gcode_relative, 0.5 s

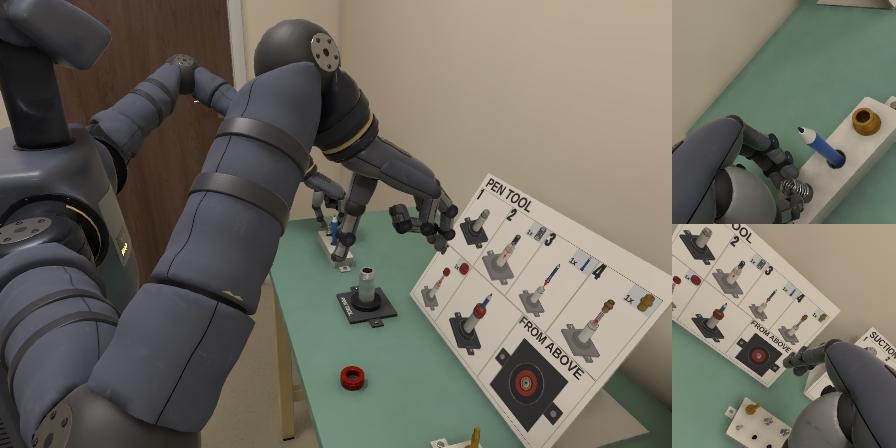R 451 -344 323, 0 0 -100, 100 0 0, 96, tips 15 -12 123, 23 106 124, 6 106 125, -10 40 66, -22 39 60. L 568 264 59, 0 0 -100, -95 31 0, 12, tips 15 -32 124, 24 -60 125, 6 -58 125, -10 -40 62, -21 -39 56. Base. Camera 252 -759 564, 28 86 -43, 95 -31 1

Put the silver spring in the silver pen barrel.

T2 G91 G1 X0.2 Y0.9 Z107.0 A0.0 B0.0 C0.0 S0.0
T2 M100 (ring) 0.2 -1.6 -1.7
T2 M100 (little) -0.5 -0.8 -1.6
